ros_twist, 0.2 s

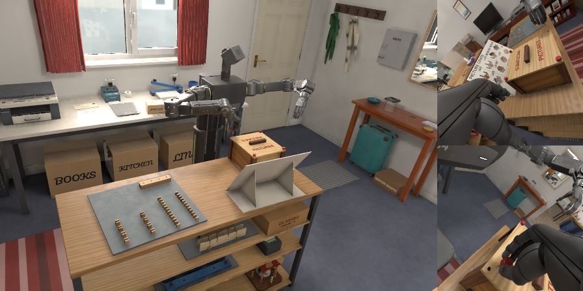R 351 -95 227, 0 3 -100, -14 99 3, 10, tips 12 27 104, 18 49 105, 4 51 105, -11 45 102, -24 46 92. L 434 339 298, 0 0 -100, -52 85 0, 81, tips 13 10 103, 18 -89 104, 3 -90 105, -11 -90 102, -24 -88 86. Base. Camera 1796 -1124 1079, -73 48 -48, 50 86 9

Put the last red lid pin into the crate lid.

right_twist: {linear: {x: -0.004, y: 0.003, z: -0.058}, angular: {x: -0.01, y: -0.01, z: 0.01}}
right_gripper: {position: 0.000}
right_thumb: {thumb_x: 0.000, thumb_y: 0.000, thumb_z: 0.000}
right_index: {index_x: 0.000, index_y: 0.000, index_z: 0.000}
right_middle: {middle_x: 0.000, middle_y: 0.000, middle_z: 0.000}
right_ring: {ring_x: 0.000, ring_y: 0.000, ring_z: 0.000}
right_little: {little_x: 0.000, little_y: 0.000, little_z: 0.000}
left_twist: {linear: {x: 0.000, y: 0.000, z: 0.000}, angular: {x: 0.00, y: 0.00, z: 0.00}}
left_gripper: {position: 0.081}
left_thumb: {thumb_x: 0.000, thumb_y: 0.000, thumb_z: 0.000}
left_index: {index_x: 0.000, index_y: 0.000, index_z: 0.000}
left_middle: {middle_x: 0.000, middle_y: 0.000, middle_z: 0.000}
left_ring: {ring_x: 0.000, ring_y: 0.000, ring_z: 0.000}
left_little: {little_x: 0.000, little_y: 0.000, little_z: 0.000}
cmd_vel: {linear: {x: 0.000, y: 0.000}, angular: {z: 0.00}}
